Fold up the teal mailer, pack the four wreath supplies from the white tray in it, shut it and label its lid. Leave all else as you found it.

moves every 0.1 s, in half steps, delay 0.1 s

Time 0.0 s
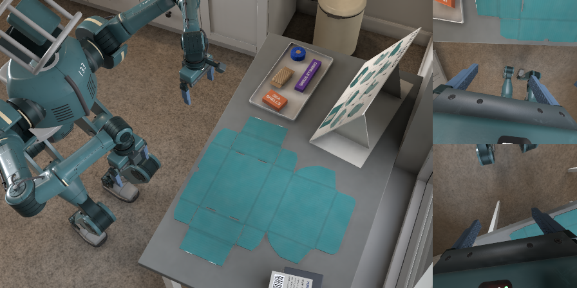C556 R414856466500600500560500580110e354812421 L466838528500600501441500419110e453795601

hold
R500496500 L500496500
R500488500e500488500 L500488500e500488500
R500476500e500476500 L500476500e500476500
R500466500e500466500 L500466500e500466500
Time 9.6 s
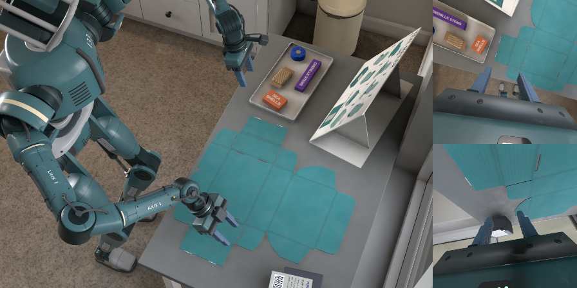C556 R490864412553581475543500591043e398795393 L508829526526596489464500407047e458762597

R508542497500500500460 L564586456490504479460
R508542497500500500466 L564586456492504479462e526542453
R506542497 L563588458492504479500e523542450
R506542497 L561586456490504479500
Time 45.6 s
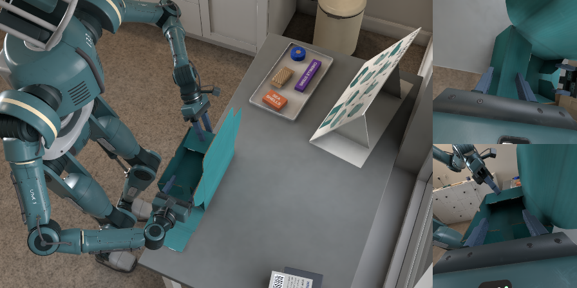C556 R456867462539515591592501460075e362837404 L470873505531584456463469413046e438829602

L532542489546496472500
L534544491539498477500e523516433
L524528495522500485500
hold
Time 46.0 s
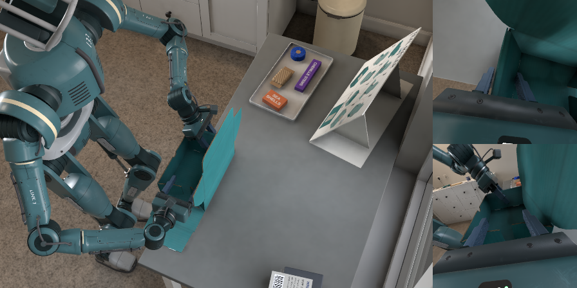C556 R456867462539515591592501460075e362837404 L476881503546586479461499408046e442833589

hold
hold
L510506498501502501460
L517510500501504501460
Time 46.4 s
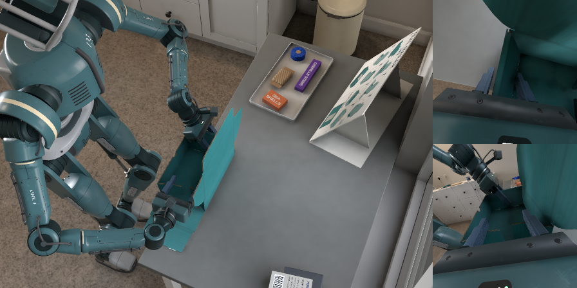C556 R456867462539515591592501460075e362837404 L477881503545587479460499409040e442833589

L517506505500504500460
L513502510500502500465
L509498511
L507496510
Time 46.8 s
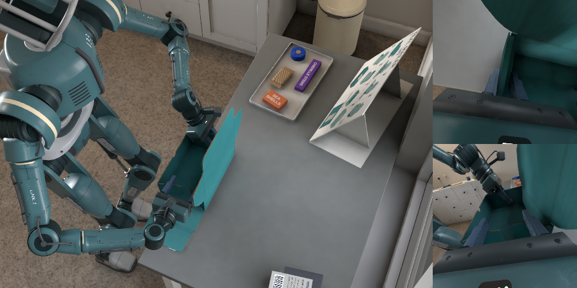C556 R456867462539515591592501460075e362837404 L479881504545587478459498409016e443832590

L503498506503500497500
L500496500
hold
hold
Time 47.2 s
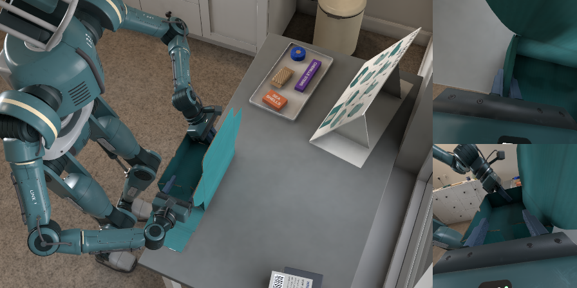C556 R456867462539515591592501460075e362837404 L479881505546587480459501409009e443832590

L503504497497502500508
L504510496
L506518497
L506524497
L506526497
